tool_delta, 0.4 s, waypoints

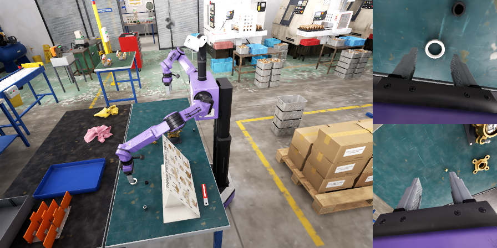R -176 651 1470, 0 100 0, -17 0 -99, 55. L -393 930 837, 0 100 0, 14 0 -99, 66. Base. Camera 982, -3 55 83, 100 6 0

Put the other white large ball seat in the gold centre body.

R500500500501500500500 L500500533 B500500500
